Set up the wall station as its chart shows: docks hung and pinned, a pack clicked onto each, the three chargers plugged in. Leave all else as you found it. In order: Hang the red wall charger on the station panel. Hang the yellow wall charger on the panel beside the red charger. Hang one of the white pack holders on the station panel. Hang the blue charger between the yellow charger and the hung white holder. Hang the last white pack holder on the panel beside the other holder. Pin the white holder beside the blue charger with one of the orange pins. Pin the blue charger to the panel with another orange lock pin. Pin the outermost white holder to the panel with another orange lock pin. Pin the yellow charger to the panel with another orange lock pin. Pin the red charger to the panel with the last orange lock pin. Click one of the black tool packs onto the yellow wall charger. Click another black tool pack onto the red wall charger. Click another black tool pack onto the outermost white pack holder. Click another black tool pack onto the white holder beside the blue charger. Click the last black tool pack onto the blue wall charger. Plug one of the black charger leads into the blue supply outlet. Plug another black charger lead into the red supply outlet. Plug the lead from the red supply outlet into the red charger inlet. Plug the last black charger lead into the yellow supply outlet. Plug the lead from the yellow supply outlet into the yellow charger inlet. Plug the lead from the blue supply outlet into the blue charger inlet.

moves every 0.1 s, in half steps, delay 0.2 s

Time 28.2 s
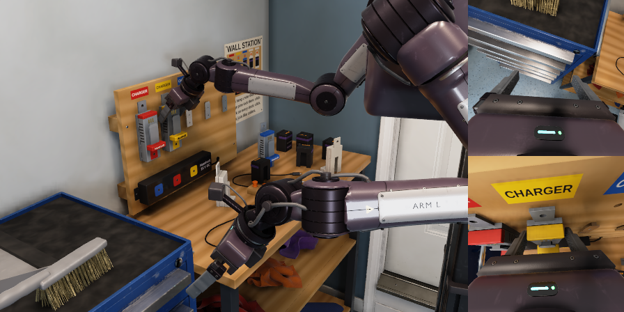C521 R446603600445575537557500582076e561575550 L483624427439576523534499594110e604573399

R556522484500490500500
R561552487500486500500
R565568492500484500500
R567574493500482500500
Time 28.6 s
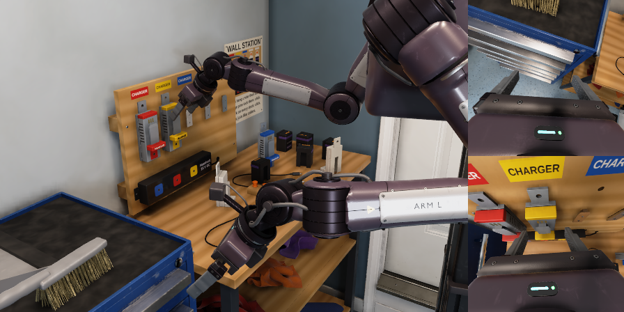C521 R456602596443575535553500585076e570581546 L483624426439576523534499594110e604573399

R568572491500482500500e558520472
R568574491500484500500
R568574491500484500500
R566572490500482500500
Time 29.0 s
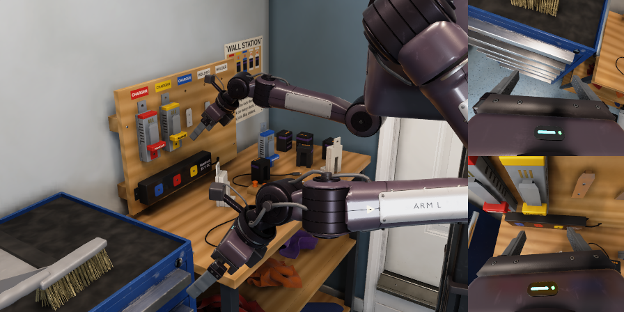C521 R471617594439575527541500591085e584587539 L483624426439576523534499594110e604573399

R565570492500484500500
R560566493500486500500
R552558494500486500500
R542546495500488500500
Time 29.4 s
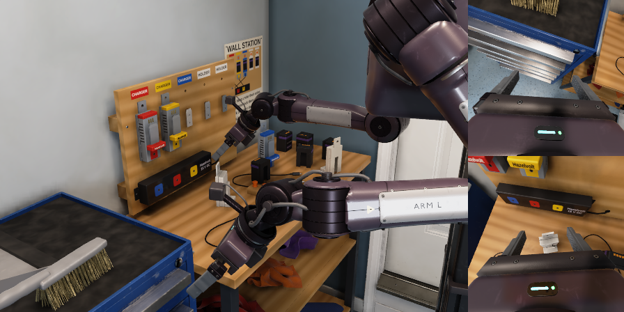C521 R485634593436574520530500596085e596589534 L483624426439576523534499594110e604573399

R534534494500492500500
R524522495500496500500
R515514497500496500500
hold
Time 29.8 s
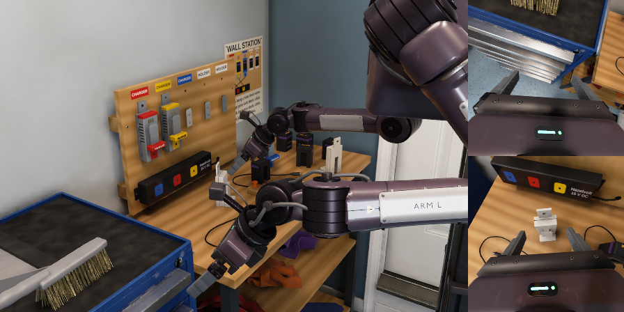C521 R494644591435574514521500598085e602589534 L483624427439576523534499594110e603573399

R503500499
hold
hold
R496504500
R490512501
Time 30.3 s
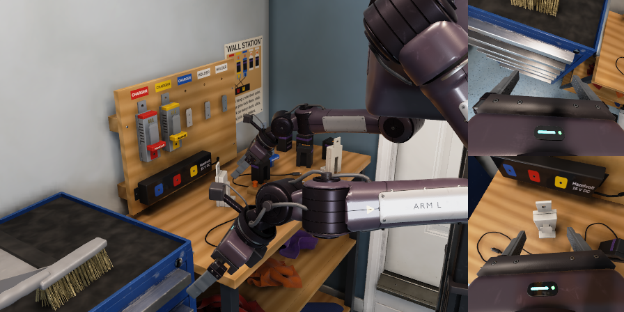C521 R496646591434574513519500598085e603589534 L483624427439576523534499594110e603573399

R479522504500502500500
R471532506
R468534507
R469534505
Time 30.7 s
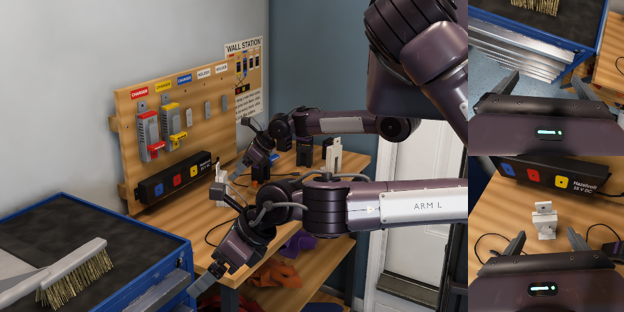C521 R493649592435574513520500598085e601589535 L483624426439576523534499594110e603573399

R474530505
R479524504499502502500
R486516501
R491510499
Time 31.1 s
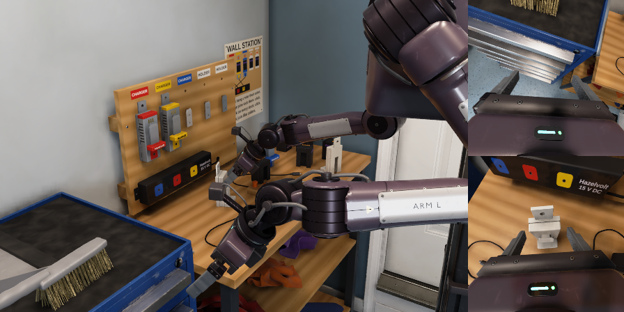C521 R486657593435575513520500598085e593588539 L483624427439576523534499594110e603573399

hold
hold
R503498499500500500460
R501500498500500500460
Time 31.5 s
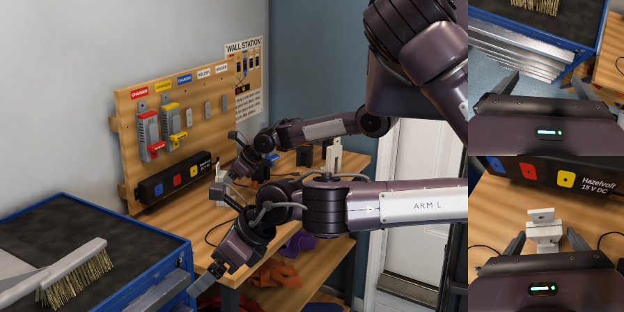C521 R484660594434574514521501598085e590588540 L483624426439576523534499594110e604573399

R501500498500500500460
hold
R503498499502500501460
R503498499502500501460
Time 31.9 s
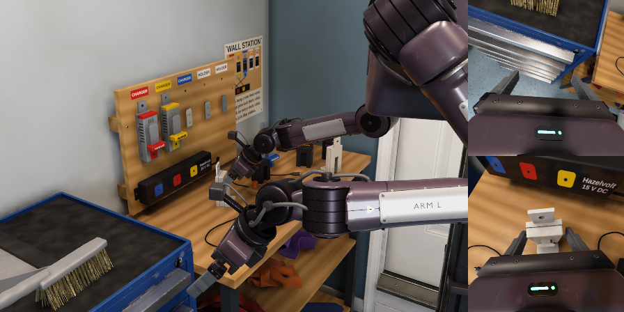C521 R484660594434574514521501598072e590588540 L483624427439576523534499594110e604573399

R503498499500500500490
R501498498500500500490
R500498500500500500490
hold
hold
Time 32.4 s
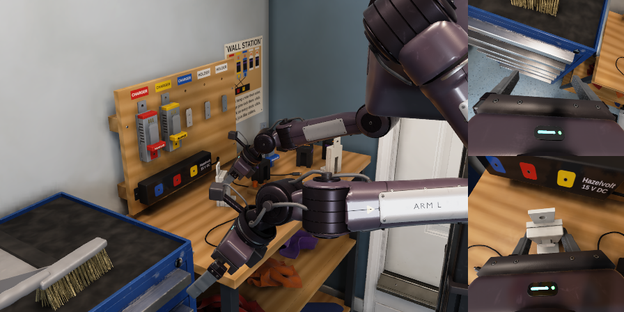C521 R484660594434574514521500598058e590588540 L483624426439576523534499594110e604573399

hold
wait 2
R503480499
R502460501
R499440513500504500500
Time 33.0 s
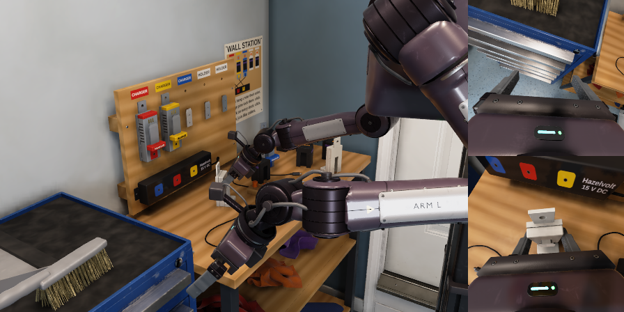C521 R484660594434574514521500598058e590588540 L483624427439576523534499594110e604573399

R498426527500506500500
R495416544500510500500
R494412554500514500500e478496510
R492410560500516500500
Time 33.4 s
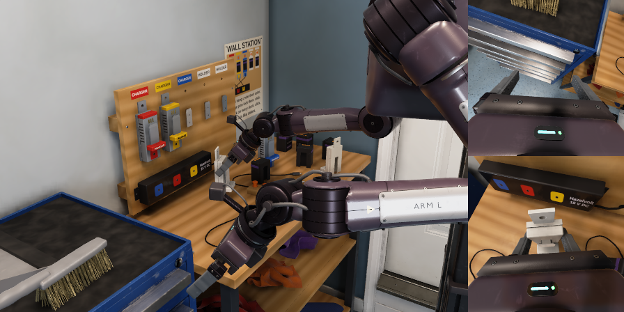C521 R483646598435574516525500597058e592588540 L483624426439576523534499594110e604573399

R492410558500514500500
R492410558500514500500
R495410560500516500500
R494410557500514500500
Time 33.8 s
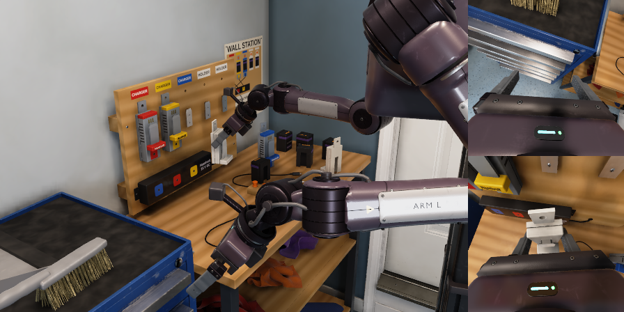C521 R481627611437574523535500594058e587587543 L483624427439576523534499594110e604573399

R494410557502514501500
R494410557502516501500
R494412557500514500500
R494418550500512500500
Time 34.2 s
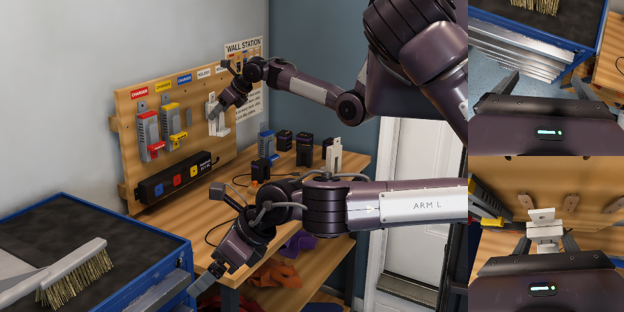C521 R480607625440574531546500589058e579583549 L483624427439576523534499594110e604573399

R494428545500512500500
R498440536500510500500
R500452528502508501500
R499468518502506501500
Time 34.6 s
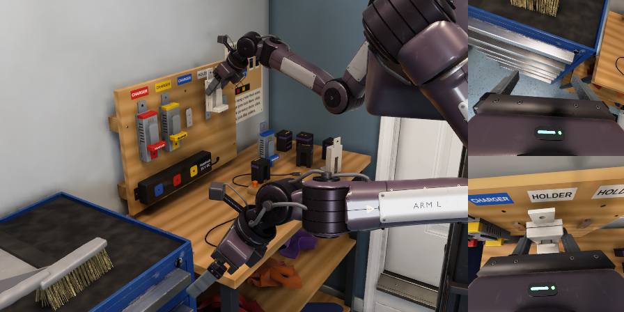C521 R478591636444574536554500584058e571577556 L483624427439576523534499594110e604573399

R499478509
hold
hold
hold
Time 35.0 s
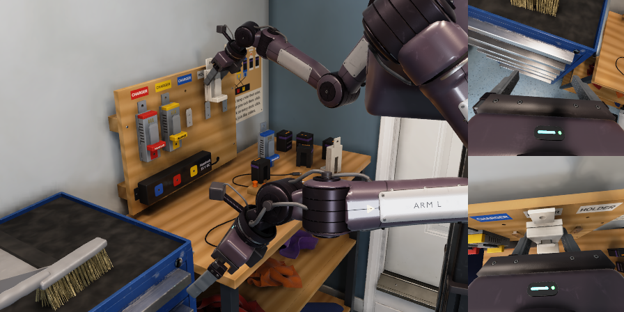C521 R477585640445574538557500582058e568574560 L483623427439576523534499594110e604573399

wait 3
R502496497
hold
R502496497
hold
hold
R497498501
R491500504500502500500
R483502509
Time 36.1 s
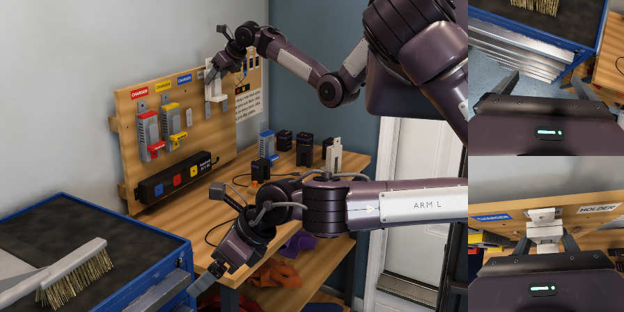C521 R477585640445574538557500582058e568574560 L483624427439576523534499594110e604573399

R481502512
R486508508
R493514505
R497522501
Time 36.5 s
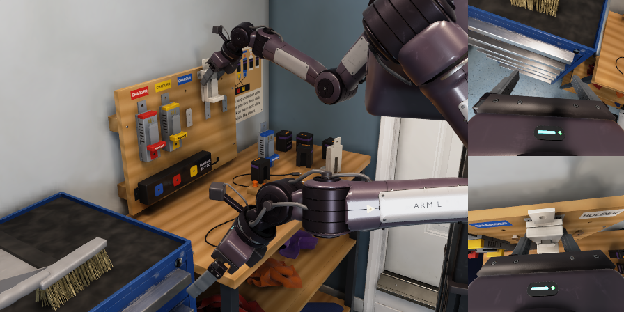C521 R474586642445574538557500582058e566571563 L483624427439576523534499594110e604573399

R501528498
R499544497
R501550498
R501550498
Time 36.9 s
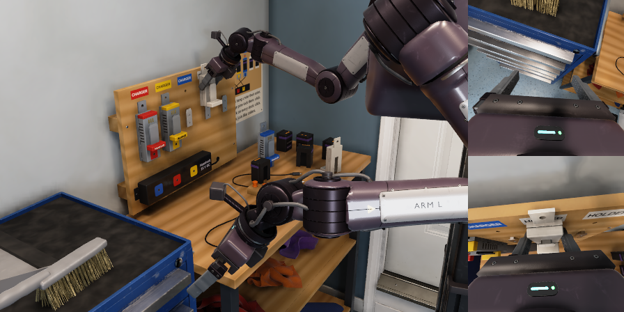C521 R473591643445574538557500582058e567571563 L484623426439576523534499594110e604573399

R501542498
R503532499
R504518498
R502506497
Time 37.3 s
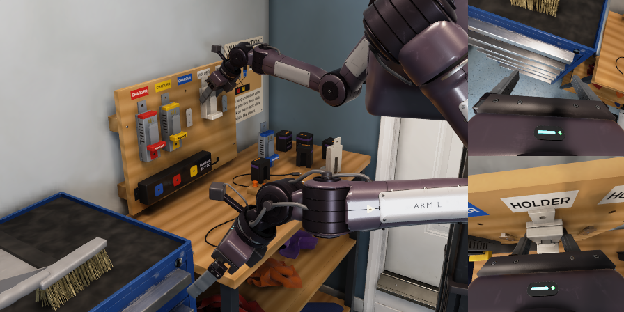C521 R473602643445574538557500582058e570573563 L483624427439576523534499594110e604573399

hold
hold
hold
R502504497498500499518
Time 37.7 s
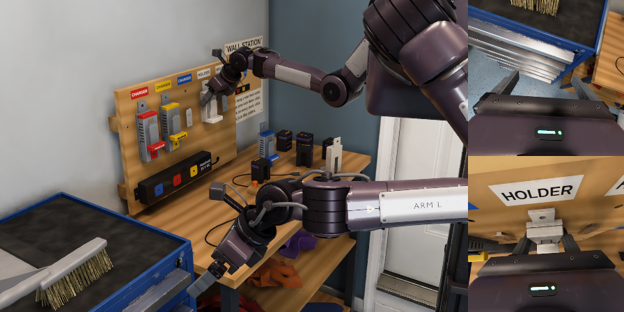C521 R473604643445574539558500582058e570573563 L483624427439576523534499594110e604573399

hold
hold
R501504498500500500500
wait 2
R502494497
hold
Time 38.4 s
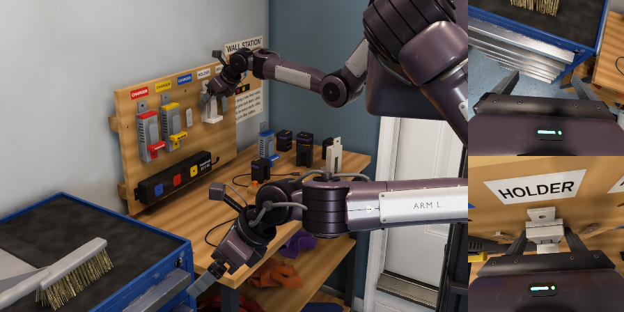C521 R473605643445574539558500582076e570574563 L483624427439576523534499594110e604573399

hold
hold
hold
R509490493
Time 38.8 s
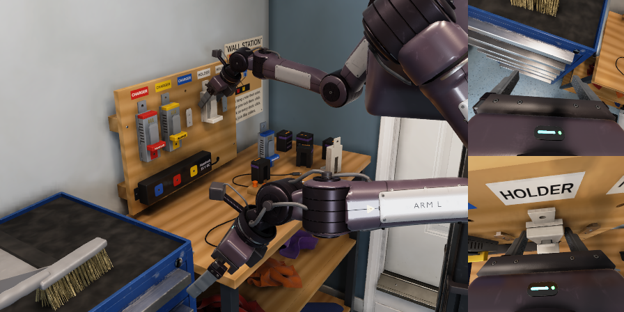C521 R473605643445574539558500582076e570574563 L483623427439576523534499594110e604573399

R517478487
R531462479
R544454477500500500509
R562470493500502500500
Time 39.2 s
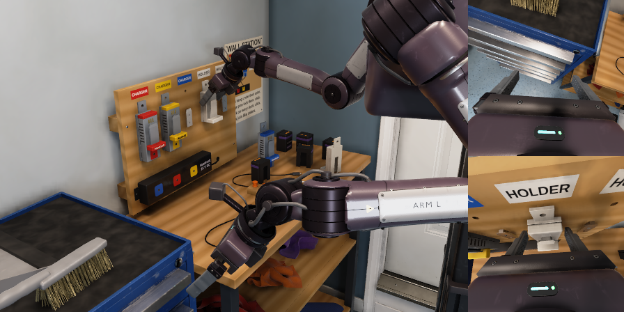C521 R475602641445574539558500582076e571575561 L483624427439576523534499594110e604573399

R578494513500504500500
R584524524498506499500
R580546526498506499500
R577560527500506500500
